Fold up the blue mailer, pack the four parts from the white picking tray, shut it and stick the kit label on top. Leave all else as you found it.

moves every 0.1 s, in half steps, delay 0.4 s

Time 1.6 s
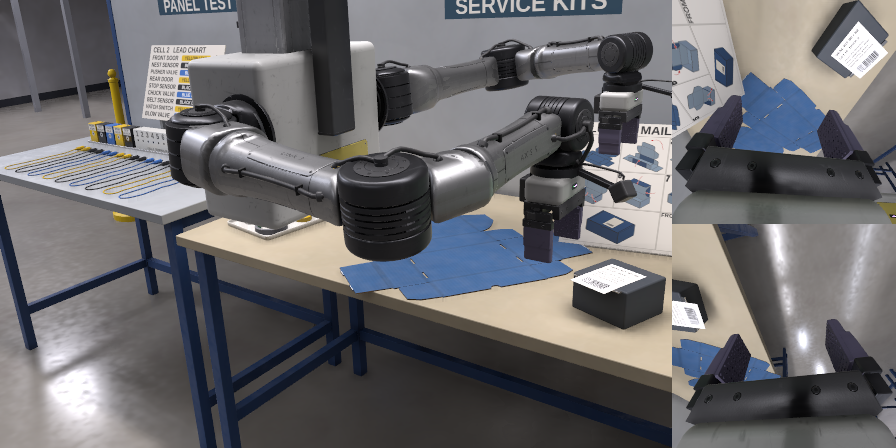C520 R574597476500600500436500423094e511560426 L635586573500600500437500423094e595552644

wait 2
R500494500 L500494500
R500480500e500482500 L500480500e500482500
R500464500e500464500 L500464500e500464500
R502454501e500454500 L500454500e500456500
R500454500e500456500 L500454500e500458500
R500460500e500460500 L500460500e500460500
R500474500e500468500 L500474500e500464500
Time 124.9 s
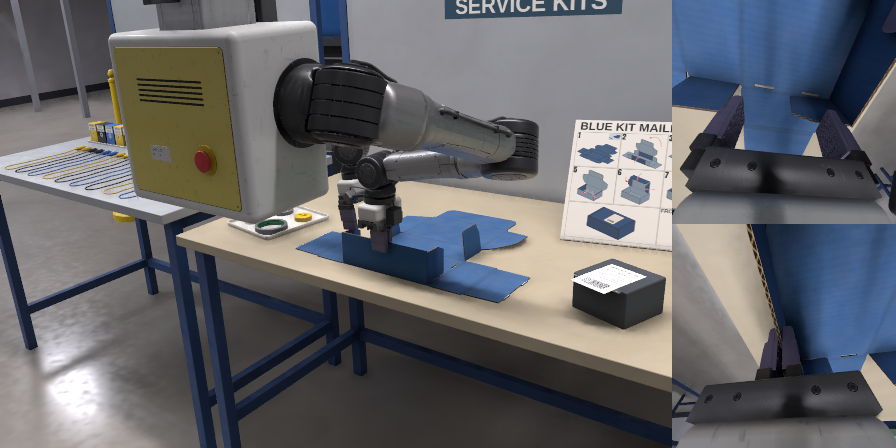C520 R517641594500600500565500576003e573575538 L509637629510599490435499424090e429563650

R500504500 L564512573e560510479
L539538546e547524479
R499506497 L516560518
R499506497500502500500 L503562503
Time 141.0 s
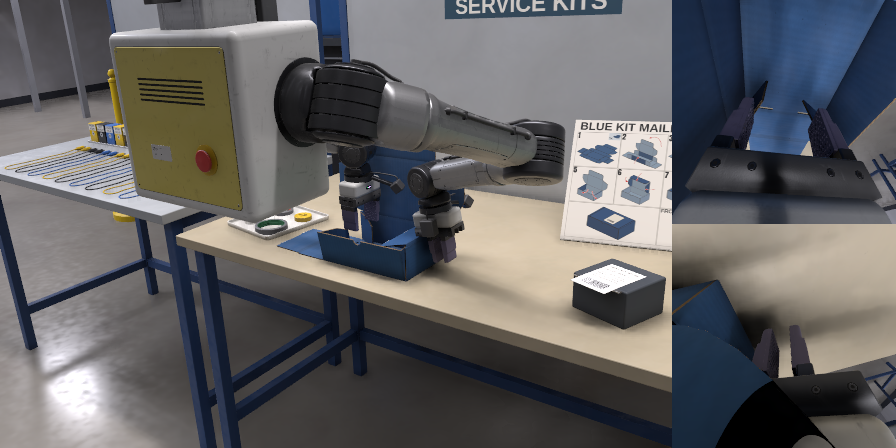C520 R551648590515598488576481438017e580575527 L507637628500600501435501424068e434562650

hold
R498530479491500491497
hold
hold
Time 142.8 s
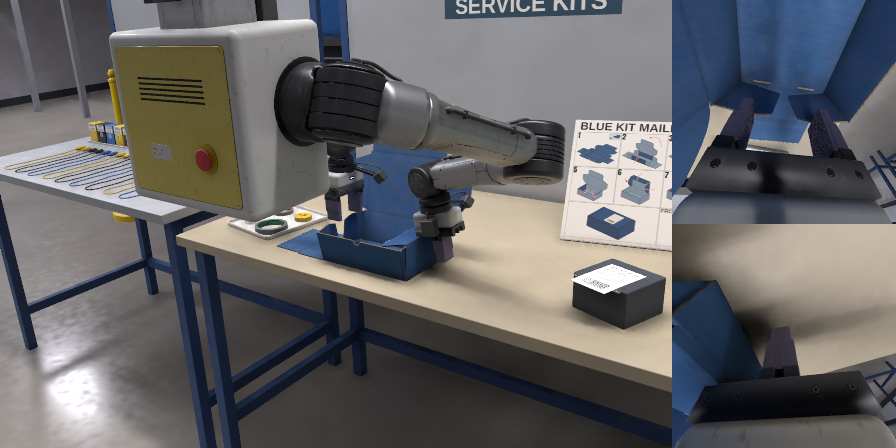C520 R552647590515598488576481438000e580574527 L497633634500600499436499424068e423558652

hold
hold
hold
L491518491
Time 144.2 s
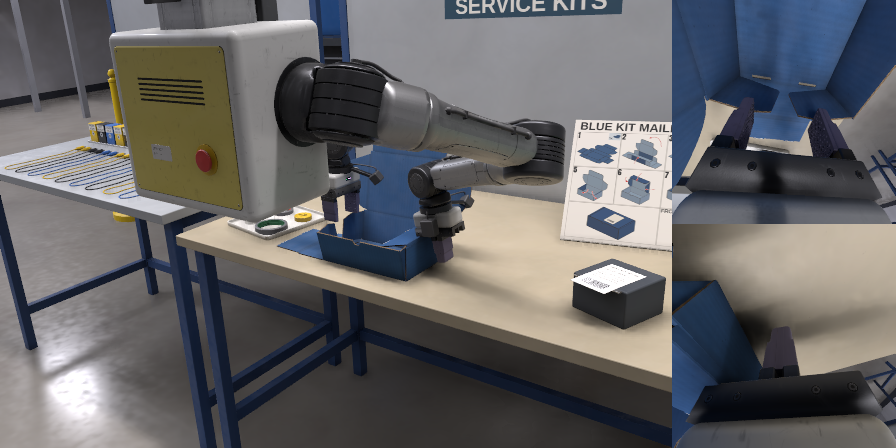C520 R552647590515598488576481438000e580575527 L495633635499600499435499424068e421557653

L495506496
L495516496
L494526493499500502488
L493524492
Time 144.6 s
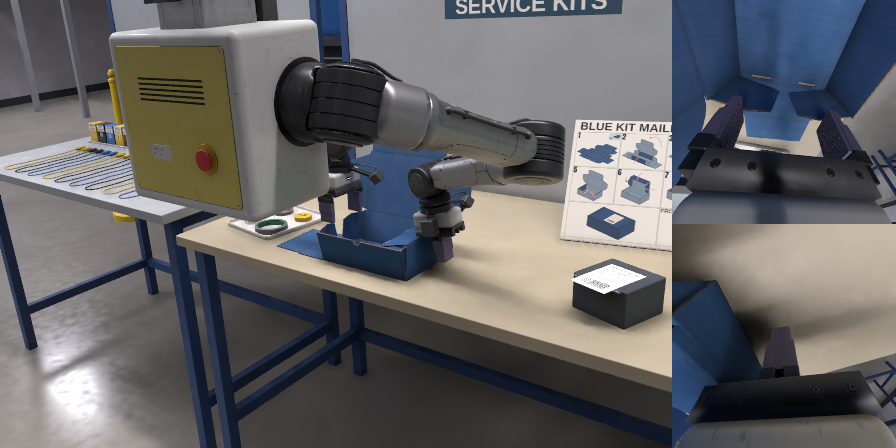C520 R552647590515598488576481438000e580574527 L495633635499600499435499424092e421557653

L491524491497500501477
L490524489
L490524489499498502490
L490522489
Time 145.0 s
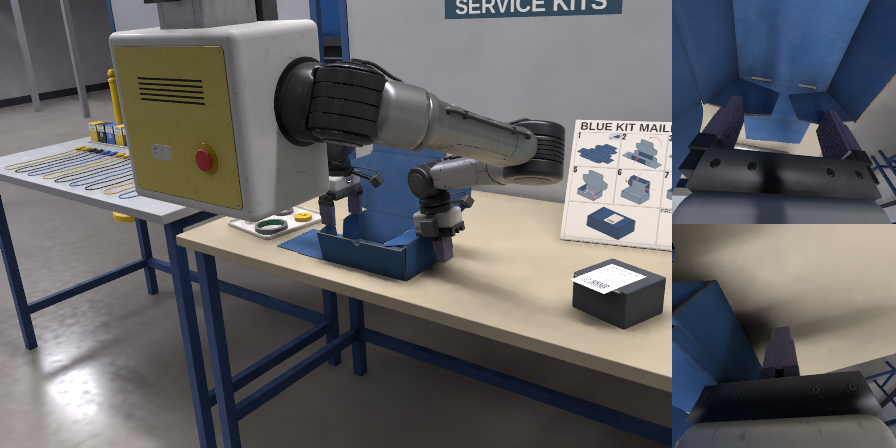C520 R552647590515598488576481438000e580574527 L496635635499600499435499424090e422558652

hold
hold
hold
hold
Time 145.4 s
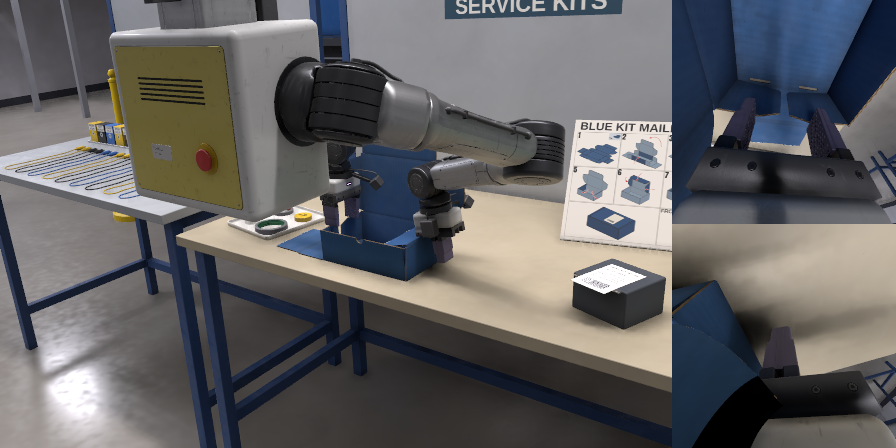C520 R552648590515598488576480438000e580575527 L495637635499600499436499423065e422559652

hold
hold
hold
hold
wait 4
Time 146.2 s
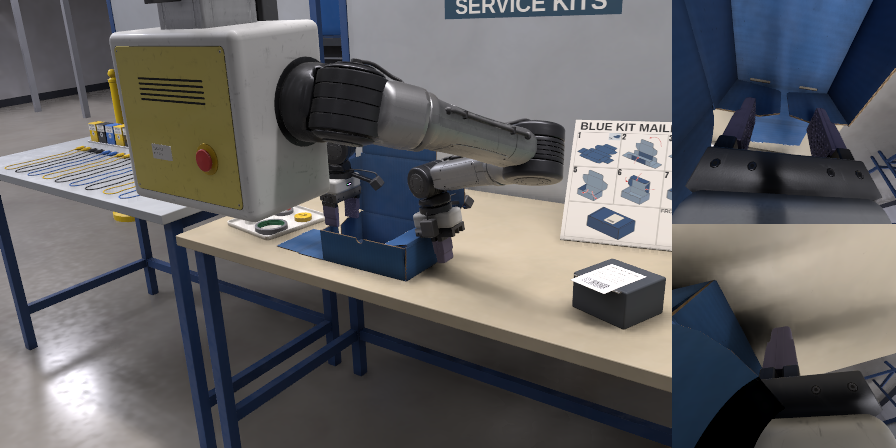C520 R552648590515598487576480438000e580575527 L495637635499600499436499423065e422559652

R491518487499500497500
R484508491503502503500
R479496493504502506500
R478488499508500510500
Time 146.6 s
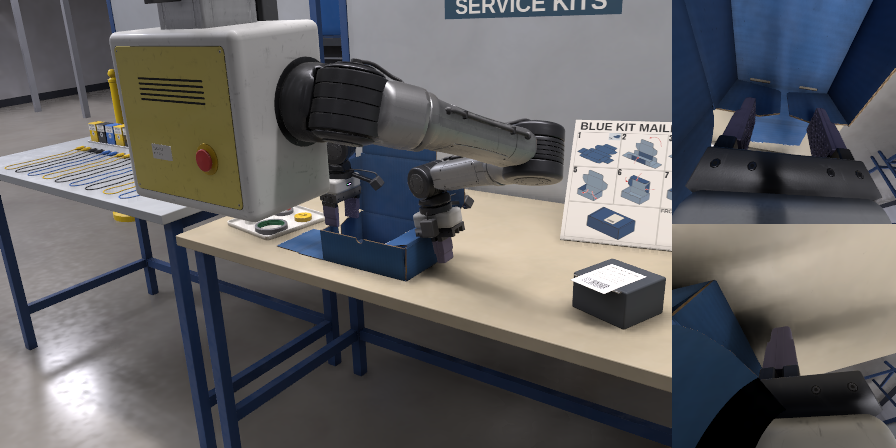C520 R552648590515598487576480438000e580575527 L495637635499600499436499423065e422559652

R483488503514500517500 L490520489
R486492502520500524500
R488494503524500529500e516506455
R485496504529500533500e516510450
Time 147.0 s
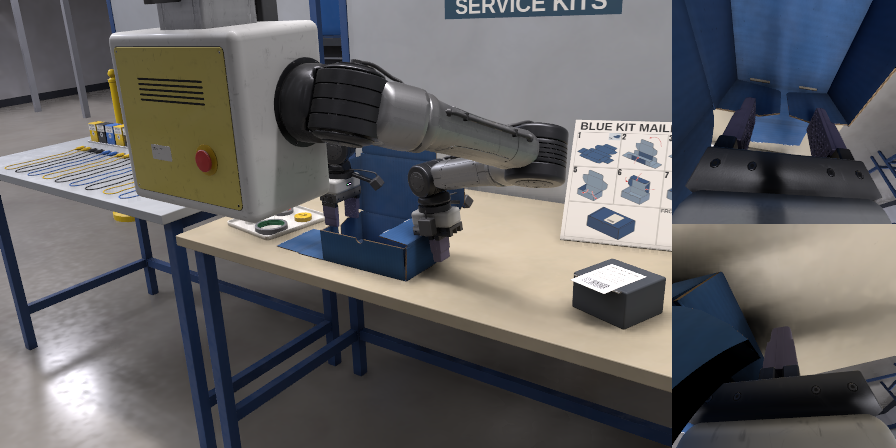C520 R549646590509599492576487436000e581575525 L495637634499600499436499423065e422559652

R484496506530500535500
R485498504529500537500
R485498504529500537500 L492520490498500499500
R487498505530500535500
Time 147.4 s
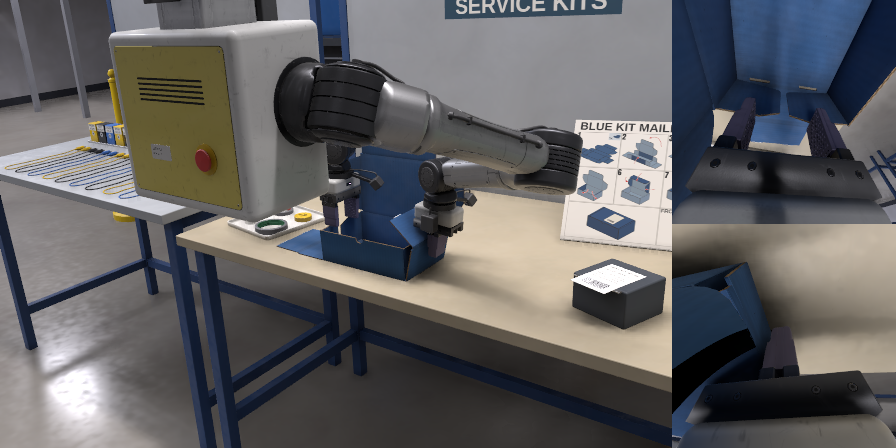C520 R546644592490599508576513436000e584576518 L495637634499600499436499423065e422559652

R488496503530500535500
R490498502527500532500
R494500499520500524500
R495500498512500517500
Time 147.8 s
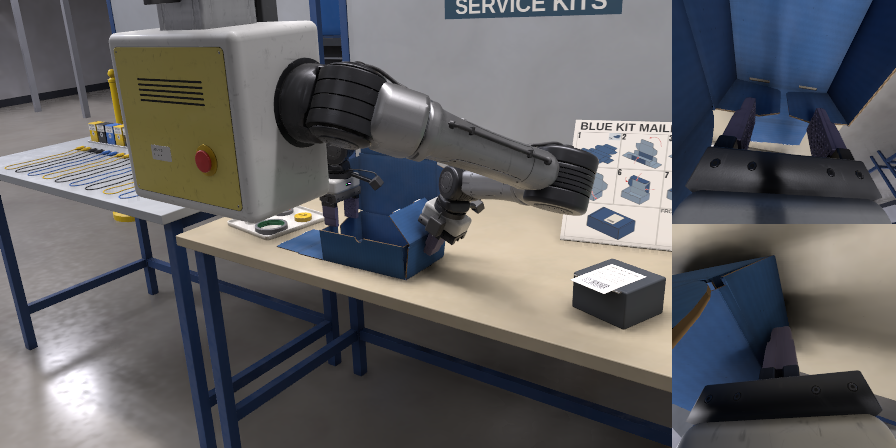C520 R544643594464589530568547443000e585581506 L495637635499600499436499423065e422559652

hold
hold
hold
R495492496500502500500
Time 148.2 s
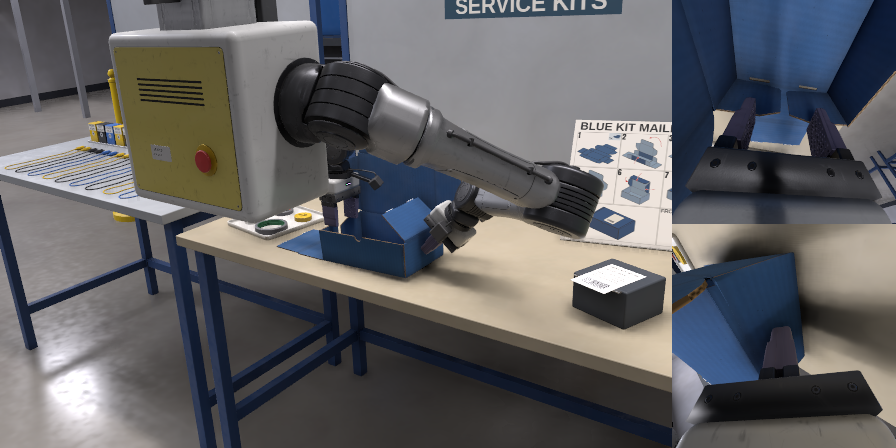C520 R542642595447573544556569454000e584587498 L495637635499600499436499423065e422559652

R494482495
R493480497
R493480497e507486503
R492482499
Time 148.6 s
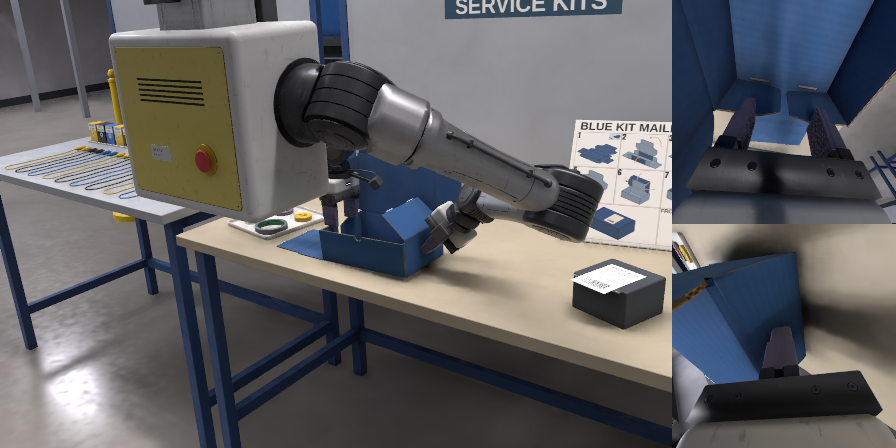C520 R542642595446571545554570454000e583588497 L495637635499600499436499423065e422559652

R492484499500500500536
hold
hold
hold
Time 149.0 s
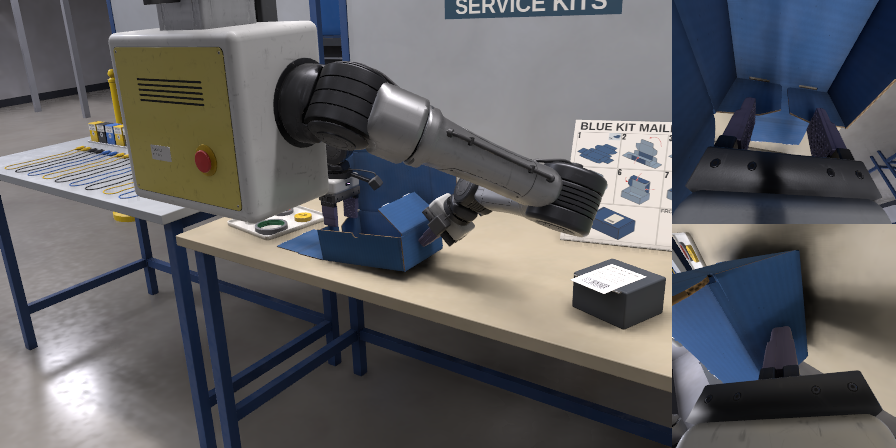C520 R541637595446571546554570454000e585585497 L495637635499600499436499423065e422559652

hold
hold
R494502499
hold
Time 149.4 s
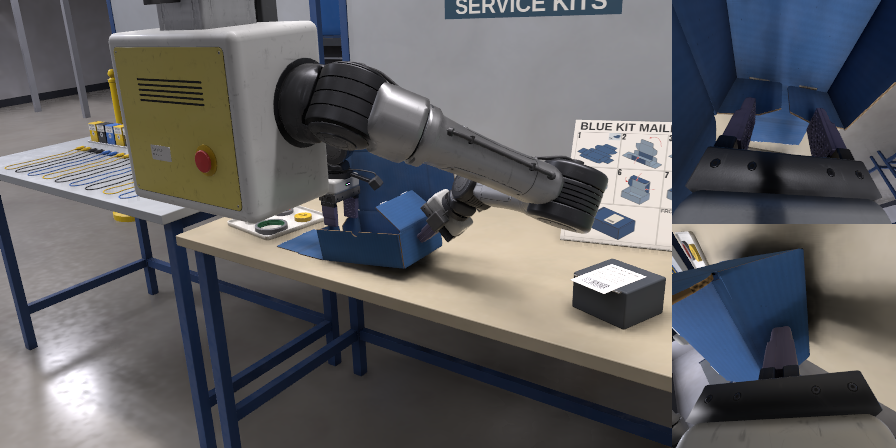C520 R540636596447571546554570454002e585584497 L495637635499600499436499423065e422559652

hold
hold
R488504501500500500508
R481504507496500498500
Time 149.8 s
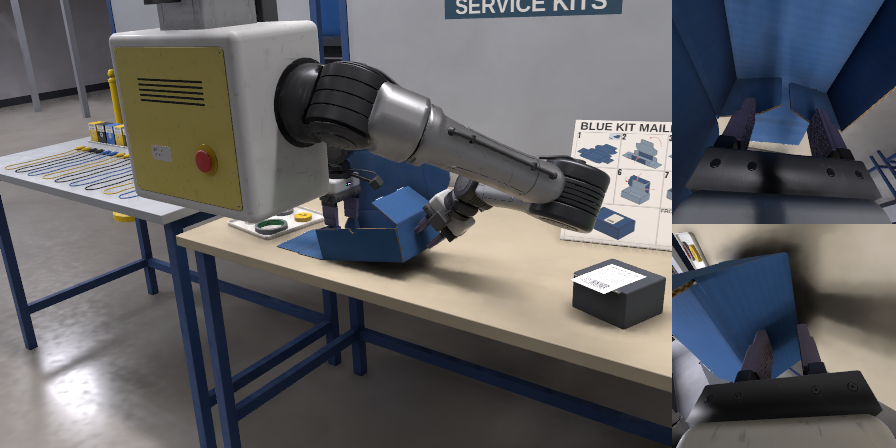C520 R541635595447571546554570454035e585584496 L495636634499600499436498423065e422559652

R474506514494500495515
R468508518492500490500
R468510518489500486520
R470510517486500487500
R473510516490500489500
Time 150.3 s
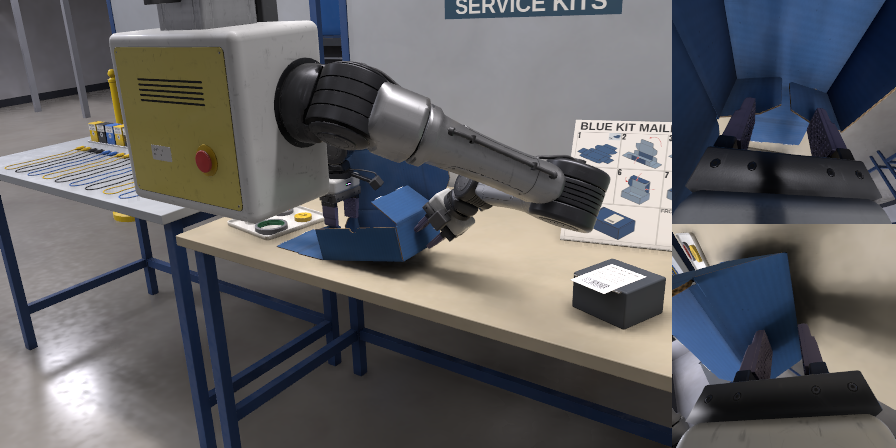C520 R541635595447572545555570454035e585584497 L495636634499600499436499423065e421559652

R476508513494500493500
hold
hold
hold
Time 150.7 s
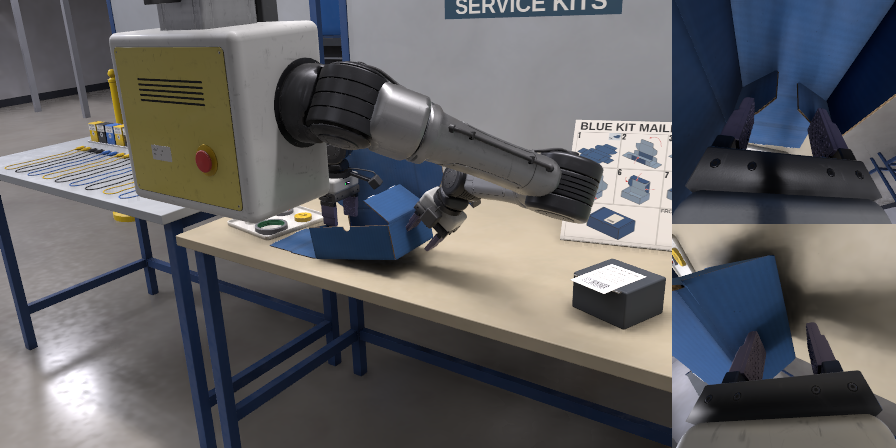C520 R538636598454580539561561449052e585582503 L495636636500600502437501422067e421559652

hold
hold
hold
R489508504498498499500
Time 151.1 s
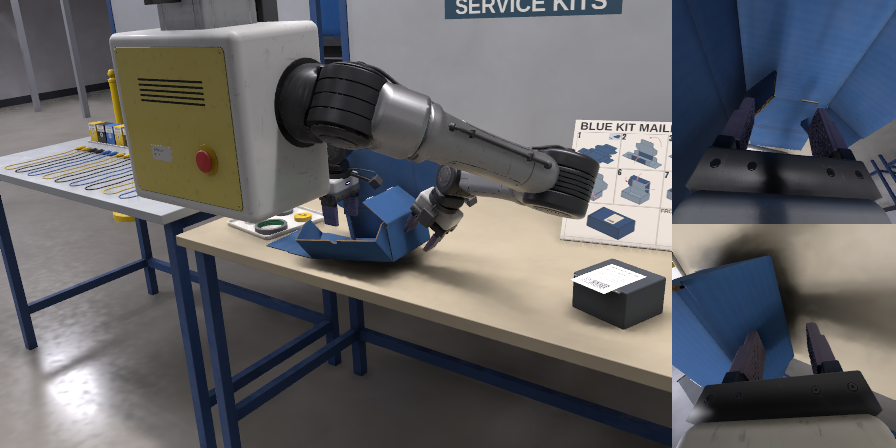C520 R538637598457582537563557447052e585582506 L495636636501600503438503422067e421559652

R496516498496496498497
R500520496497498497500
R503522493497498497492
R503524493495498496500
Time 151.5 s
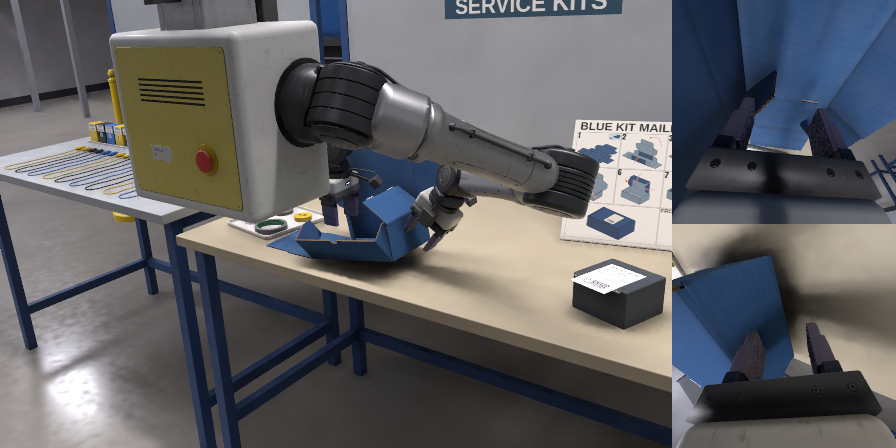C520 R538637598457582537563557447052e585582506 L495636636501600503438503422067e421559652

R509526489494500493500
R516522483493500490500
R523514478491500487495e508484497 L493516492
R529504474489500486500e511478494
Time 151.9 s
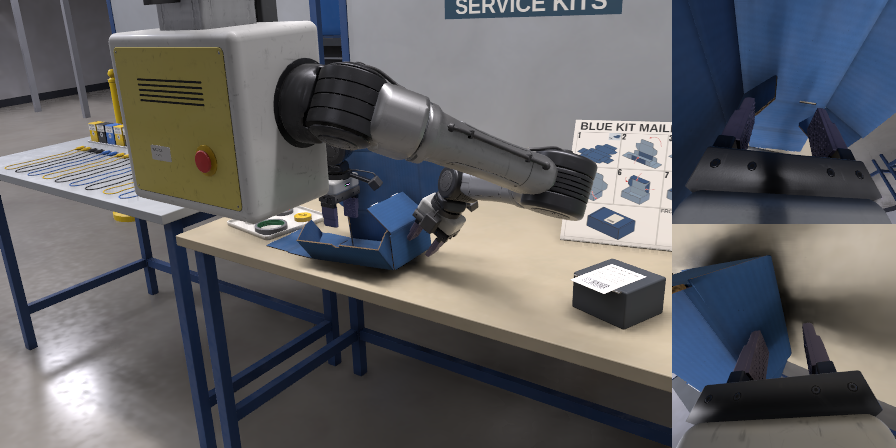C520 R539641597458584533566554447044e585582506 L495637635501600502436502423066e421559652

R534498469489500486500e512478488
R538494460489500486500e515476481
R542490455489500486500
R543486454489500486500
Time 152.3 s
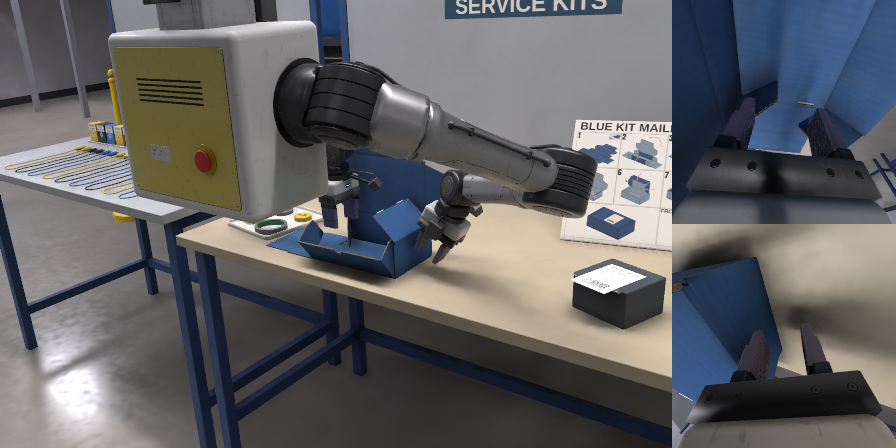C520 R544645593465589528570545445040e585581506 L495637634501600501436501424066e421560652

R537482451487500485505
R518472440484500482500
R497460433482500477510
R478454433480496476500
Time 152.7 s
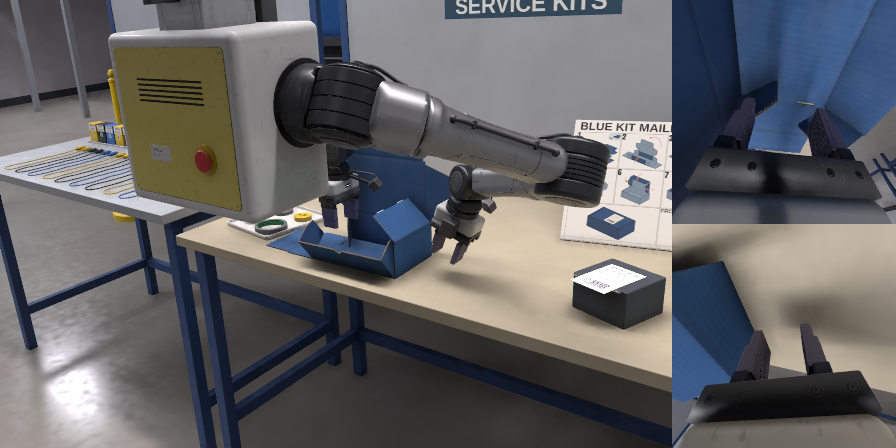C520 R553643585475595521574533441040e588576502 L495637634501600501436501423066e421560652

R462454439480486476517
R437462460486466483500e502476534
R413470485493448490505
R401476501497438497500
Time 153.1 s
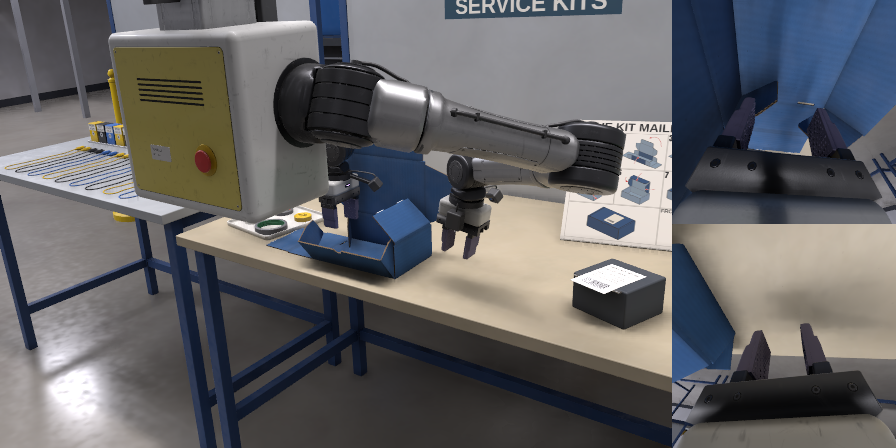C520 R555635572490599509578514439044e591570496 L495637634501600501436501423066e421560652

R396480508498432499507
R396482512498430499500
R400484518500432500508
R407492535499432502500e457496599
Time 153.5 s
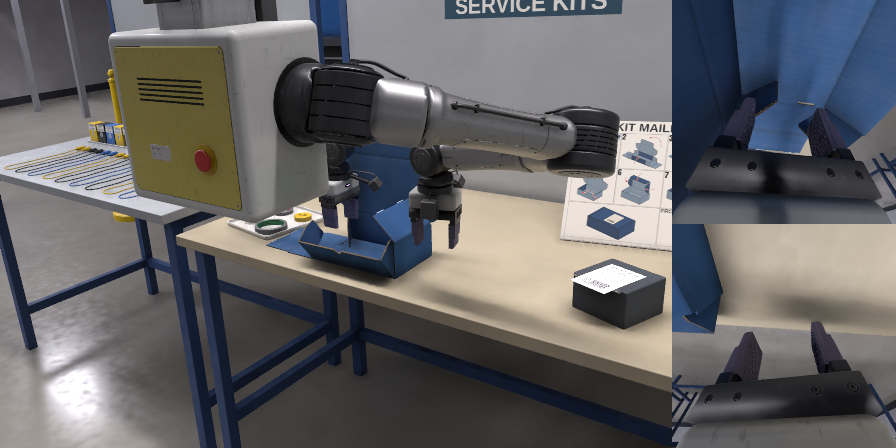C520 R540627566500600501593500463062e592565502 L495637634501600501436501423065e421560652

R417502553499432502507e448496601
R427512570499434502500e441500596
R437516577500438500507e438498588
R444516576500444500500
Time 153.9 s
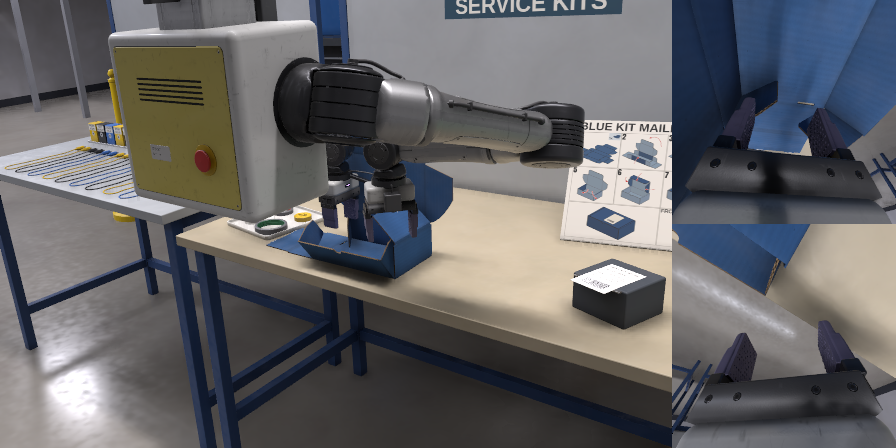C520 R518624570501600500599499515077e586566521 L495637634501600501436501423066e421560652

R449514569500450500503
R462512551502462501500
R475508531502476501500
R491504511500488500500
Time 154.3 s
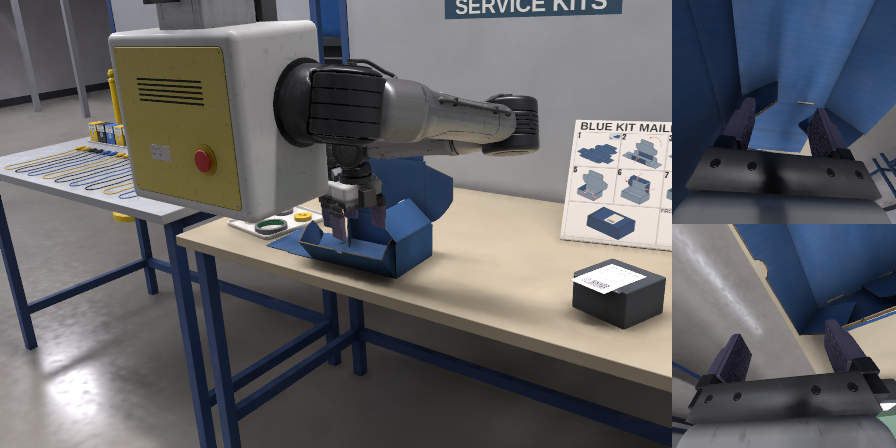C520 R503626586501600500580500560091e574565542 L495637634501600501436501423066e421560652

hold
R499500497
hold
R499502497500500500482
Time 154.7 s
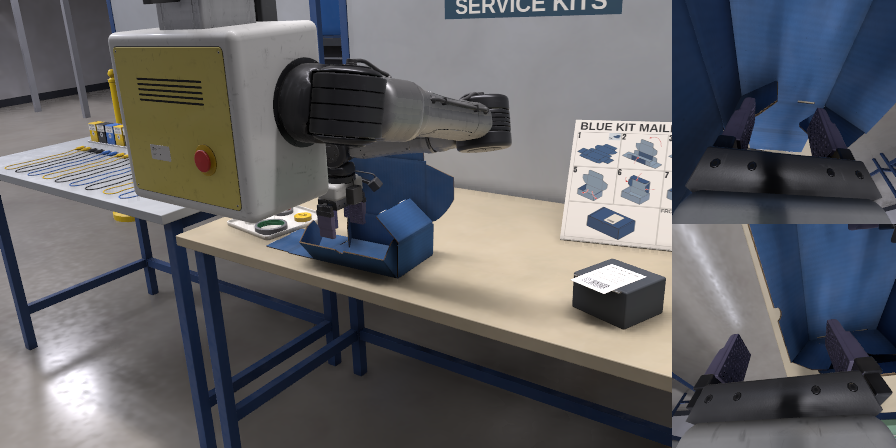C520 R496628596500600500563500578094e564565553 L495637634501600501436501423066e421560652

R505510494
R510520492500498500464
R511524490
R511526490499498502464
R510532492
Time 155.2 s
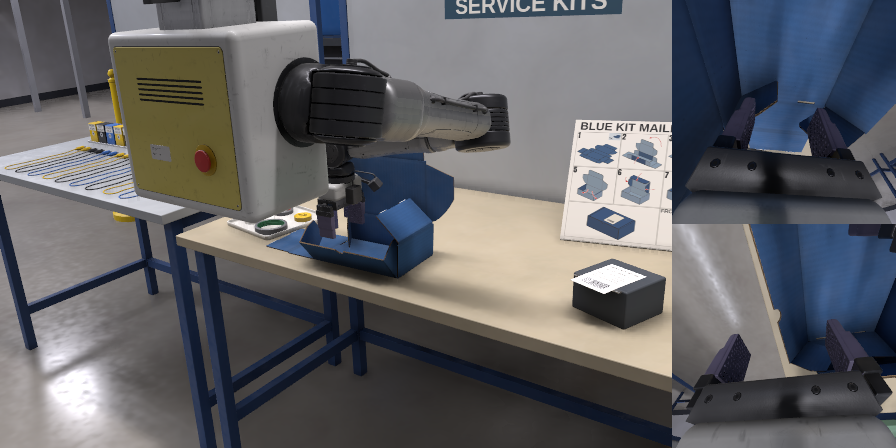C520 R496628596500600500562500578094e563565553 L495637634501600501436501423065e421560652

R507540494500500500476
R500548496
R499546497500500500490
R506526505
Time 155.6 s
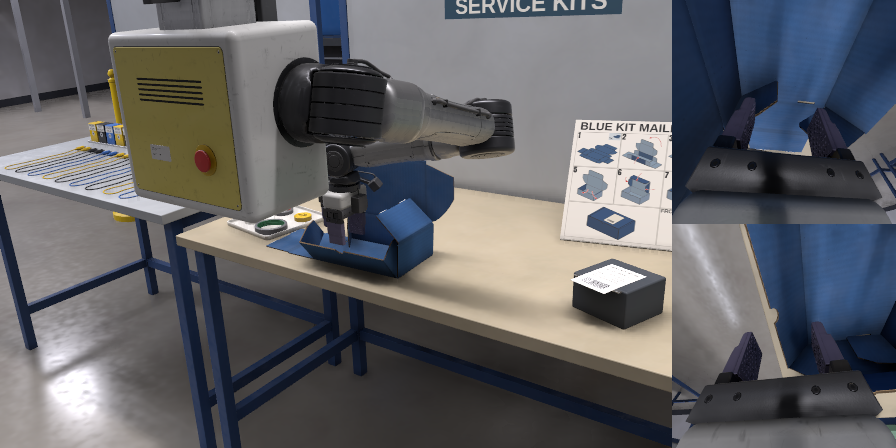C520 R499634595500600500561500579058e565568551 L495637634501600501436501423065e421560652

R515504516500500500495e500492504
R519490522
R520488524500500500484
R517490521
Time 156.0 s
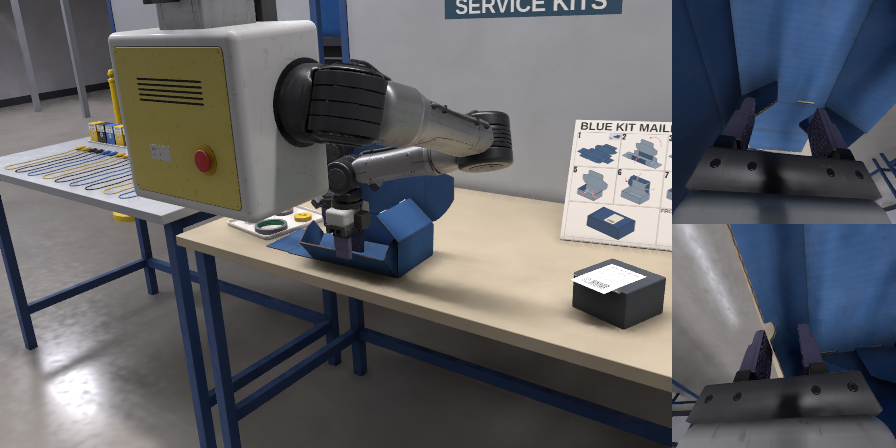C520 R499643594500600500561500579035e564573549 L495637634501600501436501423066e421560652

R516496518
R508498510501500498485
hold
R501500498
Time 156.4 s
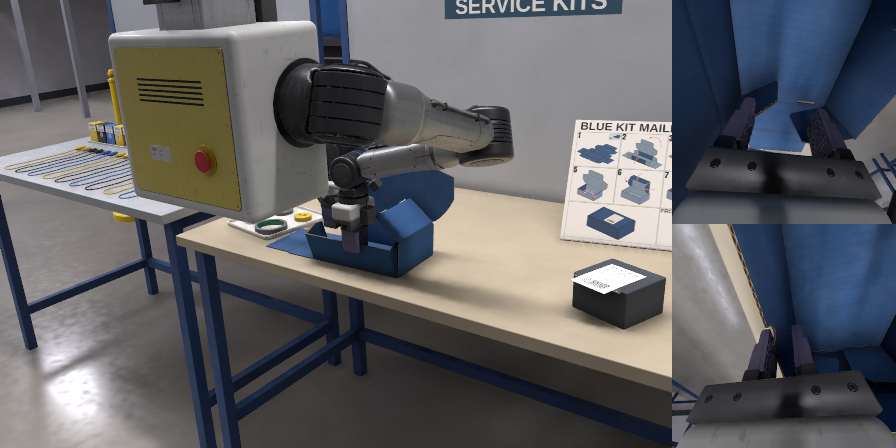C520 R503641599500600500561501580017e564571550 L495637634501600501436501423066e421560652

hold
hold
hold
hold
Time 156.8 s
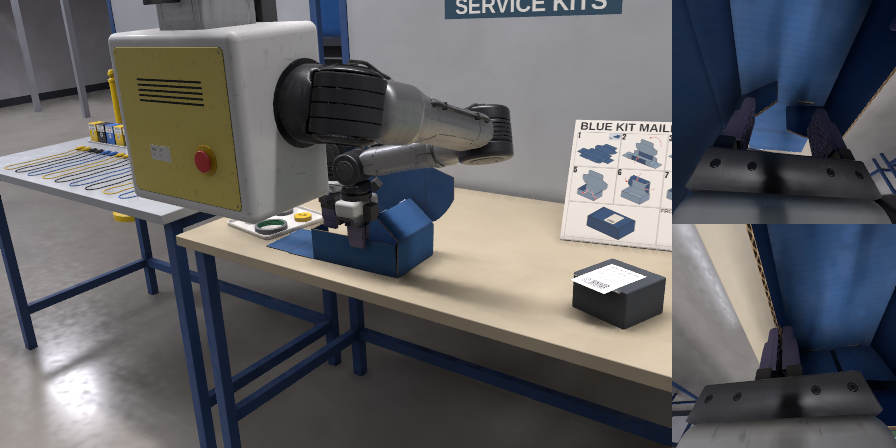C520 R505640601500600500561500580003e564570550 L495637634501600501436501423066e421560652

R501500498
R502500496
hold
R502500496
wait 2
L495510496496494505500
L497504497496488505500
R504500495 L500504496
R509500491 L504504495
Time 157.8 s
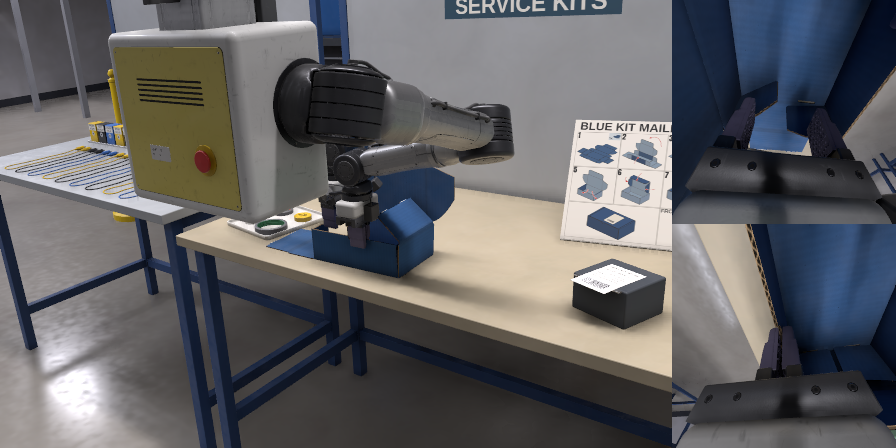C520 R505640601501600500560499580002e564570550 L495637634501600501436501423065e421560652

R517500486499504502500 L512504492497500501500
R524502480 L519504487
R530502476499506502500 L523504482497502501500
R534502474 L526502481497502501503
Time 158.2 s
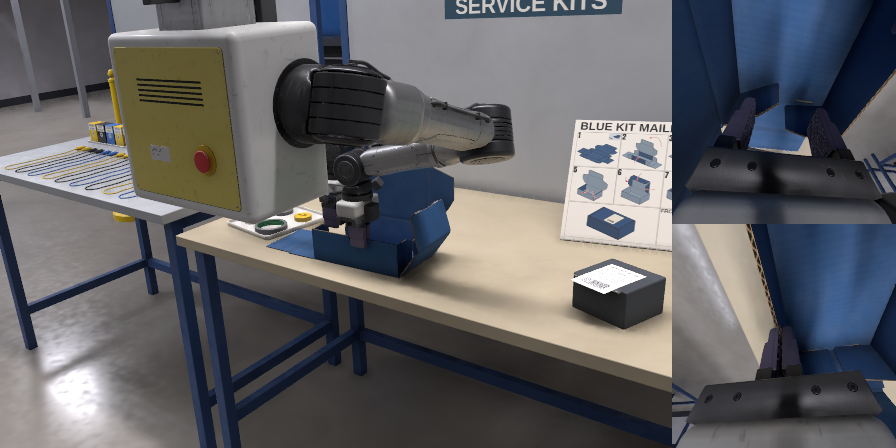C520 R505640601501600501560499580003e565570550 L495637634499600500440500420065e422560652

R536500473499506502500 L526498481497502501500
R534500474 L526496481497502501508
R530500478499504502500 L523494484497502501500e526492496
R523502482499504502500 L517496488500502500503
